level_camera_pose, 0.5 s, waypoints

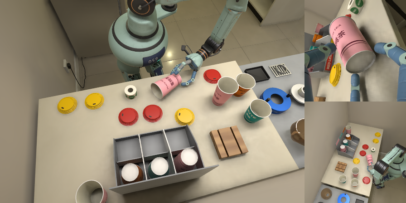R 132 781 575, -74 29 -61, 22 96 18, 75, tips 0 -45 147, 40 23 146, -40 23 147. Base. Camera 823, 0 88 48, 100 0 0
R533695394426529439522596518075t500500500i500500500m500500500 B500500500

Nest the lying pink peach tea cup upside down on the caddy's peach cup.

R531696392426529439522596518059t500509500i493496500m508496500
